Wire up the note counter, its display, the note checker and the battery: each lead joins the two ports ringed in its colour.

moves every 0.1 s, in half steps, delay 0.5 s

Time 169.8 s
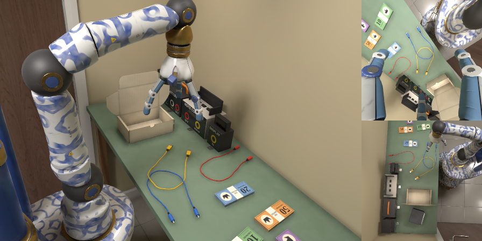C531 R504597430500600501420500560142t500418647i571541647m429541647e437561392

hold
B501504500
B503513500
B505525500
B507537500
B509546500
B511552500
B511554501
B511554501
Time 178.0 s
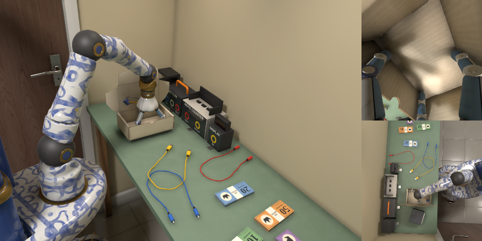C531 R476676526500600500549500587136t500424646i565537647m434539646e436571469

R501498498500498500500t500496499
R499498494500492500500
R497500491500484500500i507506496
R493500486500474500500
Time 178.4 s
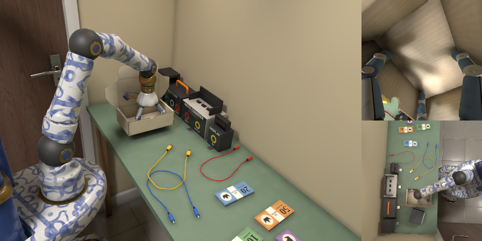C531 R476671526500600500548500587138t500423646i566538647m433539647e435570467

R490500482500468500500
R489498481500464500500m499499499
R489498481502462501500
R490498479502460501500t500495498i507507496m499498499
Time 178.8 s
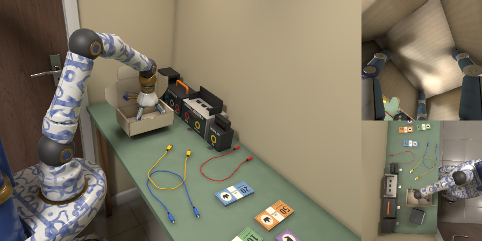C531 R476671525500600500545500589138t500423647i566538647m433539647e435570467

R487498480500460500500
R486500481500460500500m498499500
R486500481499462502500i508507496
R483500482499462502500m498500500
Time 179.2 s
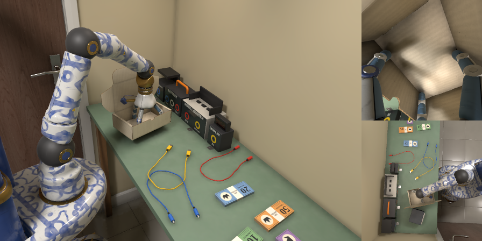C531 R474671521500600500519500598138t500423647i566538647m434539646e433568463

R482500483500462500500t500495499
R480498487500460500500
R478498490500460500500m498499500
R477500495500460500500i508507495
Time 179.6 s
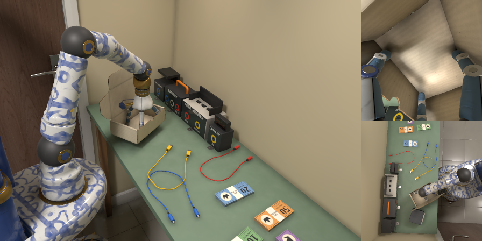C531 R471671517500600500490500599138t500423646i566538647m433538646e432566459

R478500497500462500500
R479502503497462501500i509508495
R480504506499462502500
R480508506500460500500
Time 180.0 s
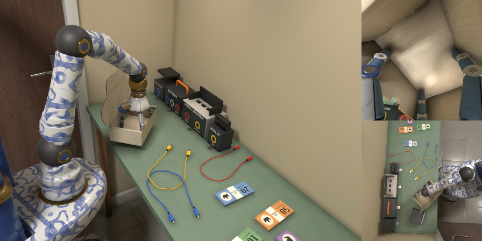C531 R468671515500600500465500594138t500423647i566538647m433539646e430565457

R481510504500460500500t500494498
R483514503500462500500
R491518503499466502500
R493520503499472502500
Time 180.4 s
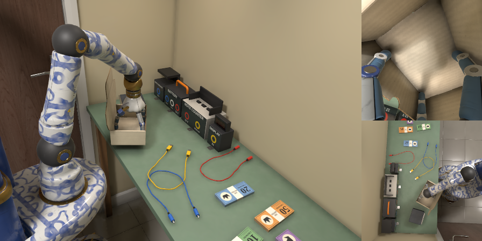C531 R462671515500600500437500578138t500423647i566538647m433539647e428564455

R494522501500478500500
R496526499500486500500i510508495
R498530499t500493497
R500520500
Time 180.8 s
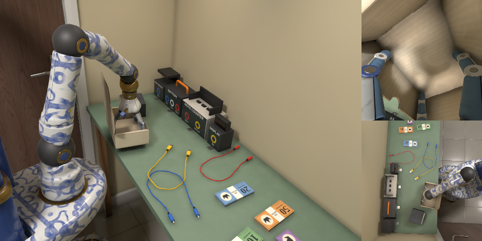C531 R459674515500600500420500560138t500423647i566538647m433539647e428564456

R500506500
Rm499498499
Rt500494498i510509495
Rt500500499i503504498m501498500
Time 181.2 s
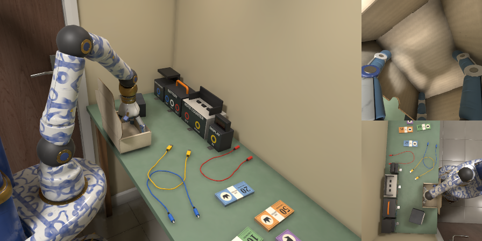C531 R458679516500600499412500548138t500423647i566538647m433539647e430565458

Rt500508500i494498499m506497500
Rt500513500i490495499m510494500
Rt500511501i490494500m510494500
Rt500508500i495497500m504498500
Rt500505500i495496500m504498500
Rt500501500i499499500m501499500
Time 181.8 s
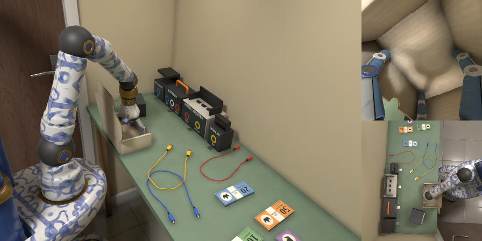C531 R458681516500600500412500548137t500423646i566538647m434538647e431566459

Rt500497501i493495501m508496501
Rt500497500i498499500m502499500
Rt500501500m500501500
Rt500505500i496498500m504498500
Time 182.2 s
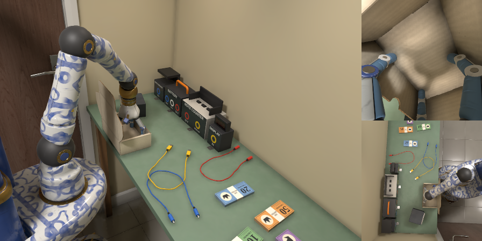C531 R458681516500600500412500548113t500436647i556533646m444532647e431566459

Rt500503500i501501500m499500500
Rt500503500i498499500m503498500
Rt500501500i502501500m498501500
hold
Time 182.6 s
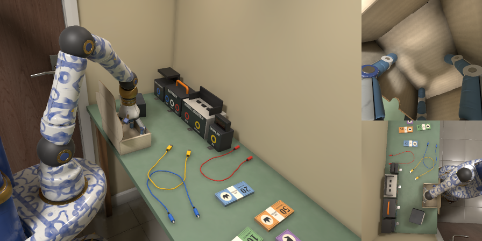C531 R458681516500600500412500548107t500435647i551529647m448530647e431566459

Ri502501500
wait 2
R500492500e500492500
R500480500e500480500
R500466500e500466500
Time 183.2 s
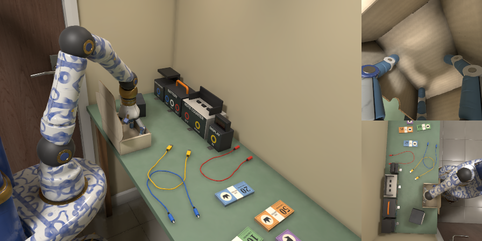C531 R458681516500600500412500548104t500440647i552530647m448530647e431566459

R500456500e499458497
R500446500e494454494
R501450498e496456495
R500456500e498458499
R500460500e500458500
R500458500e500458500
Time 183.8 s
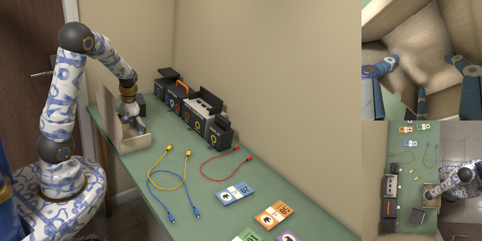C531 R458677516500600500412500548105t500440647i552530647m448530647e431562459

R500458500e501458498
R502458501e500458500
R500460500e502458501
R500458500e500456500
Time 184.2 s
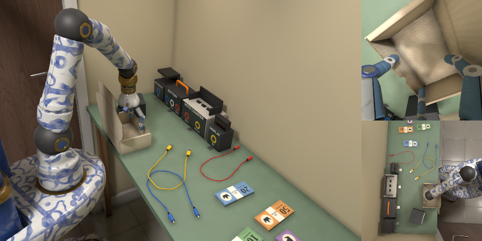C531 R458666516500600500412500548105t500440647i552530647m448530647e430551458

R500458500e500456500
R500458500e500456500
R500464500e503458502
R500476500e506466506
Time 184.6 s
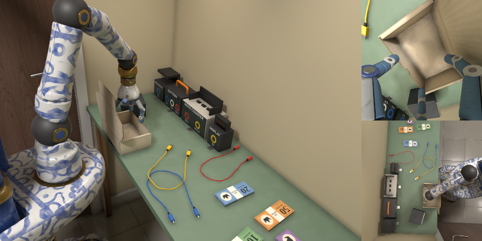C531 R458658516500600500412500548105t500440647i552530647m448530647e430544458

hold
hold
hold
hold
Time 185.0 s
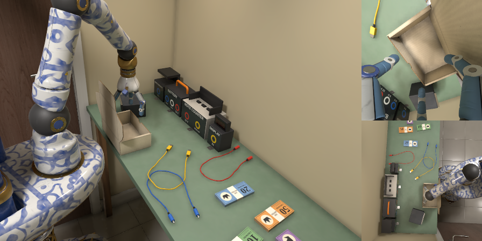C531 R458648516500600500412500548105t500440647i552530647m448530647e431533459

hold
R502500523500504500500
R503502547502508501500
R502506570500510500500
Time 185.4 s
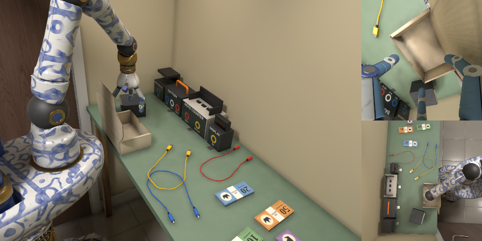C531 R458646516500600499412500548105t500440647i552530647m448530647e431531460

R501510587501514498500t500497500i502501500m498501500
R497512599503516499500t500492500i507504500m493504500
R495516607502516501500t500487500i512507500m488507500
R490518606502516501500t500484500i515509500m485508500
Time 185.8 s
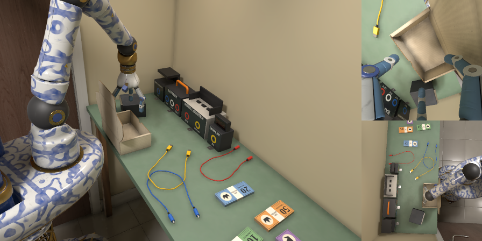C531 R458646517500600500413500549105t500440647i552530647m448530647e432531460

R486522605503516499500t500487500i513507500m488507499
R483522599503516499500t500492499m493504499
R482522589503514499500
R484520576503512499500
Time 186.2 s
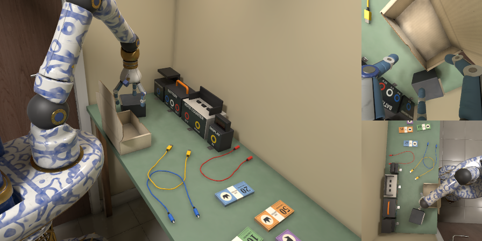C531 R459648534500600500418500557110t500436647i554531647m446531647e437538472

R486516558501510498500t500499500
R491510532
R497504512503502499500
hold
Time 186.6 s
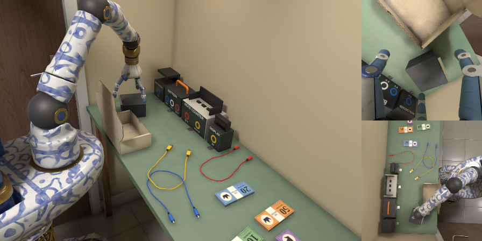C531 R456653556500600500425500566142t500419647i571541647m430540647e439549488

hold
hold
hold
hold
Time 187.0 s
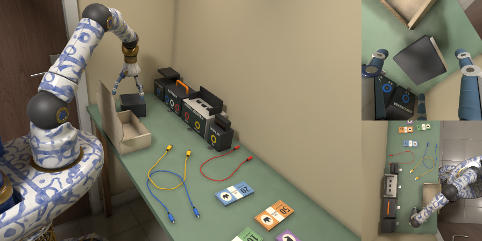C531 R453656568500600499430501571142t500418646i571541647m429541646e438557497

R501496498
hold
R500498500
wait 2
R496524499
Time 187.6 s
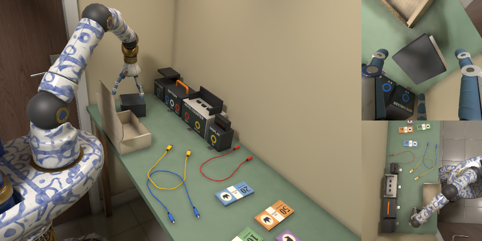C531 R453656569500600501430500571142t500418646i571541647m429541646e438557497

R493548500500498500500
R494560501
R497558501
R498548499
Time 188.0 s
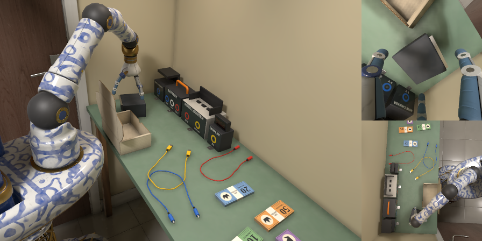C531 R453656569500600501430500571142t500418646i571541647m429541646e438557497

R500536500
R500520500
hold
Rm501499501
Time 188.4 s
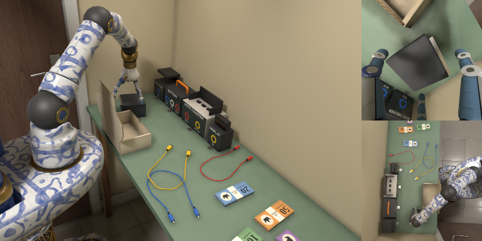C531 R452664569500600500429500571142t500418646i571541647m429541646e438560499

Ri497499500
Ri495498500
hold
Ri497498500
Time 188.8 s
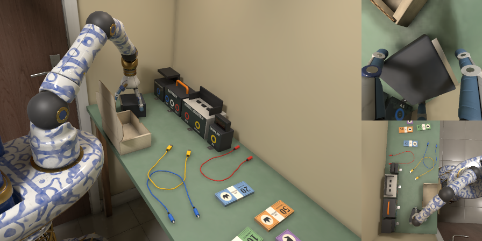C531 R452672569500600501429500571142t500417646i571541647m428542646e439564502

Ri497498500
Ri497498500
Ri497498500
Ri497498499
Ri497498499
Ri497498500
Ri496498500
Ri495497500
hold
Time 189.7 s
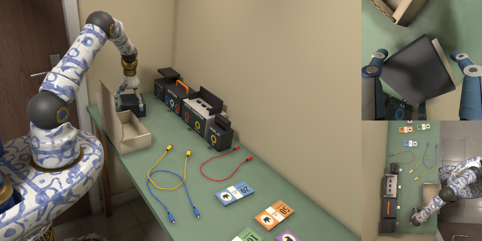C531 R452672569500600501429500571142t500417646i561535647m428542646e439564502

Ri496498500
Ri495497500
hold
Ri496497500
Ri495497500
hold
Ri495498500
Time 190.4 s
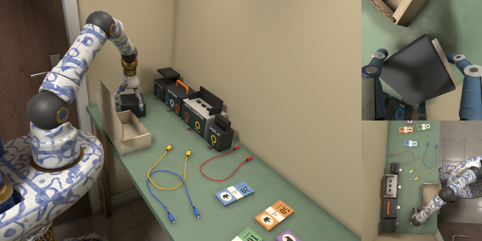C531 R452672569500600501429500571138t500417646i555532647m428542646e439564502

Ri495498500
Ri495497500
Rt500504501i499499500m503498502
Rt500520505i480488497m524486507
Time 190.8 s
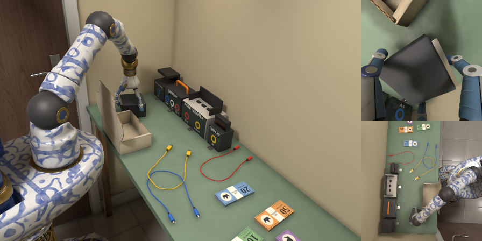C531 R452672569500600501429500571133t500417646i549528646m428542646e439564502

Rt500537506i462478488m547472506
Rt500548502i450471476m562463498
R498502499i450471476m558464498
R486502493t500543502i450471475m555464498
R471502486m554463498
R458502480
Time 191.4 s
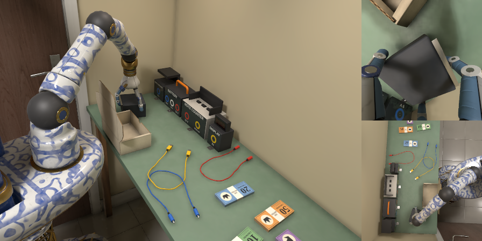C531 R452672569500600501429500571127t500420647i545526646m429542647e439564502

R455502480498498499500t500531503i462476485m544473503
R467502485t500510502i488491498m517492505
Rt500499500i503500500m502501501
Ri504501500m502501502
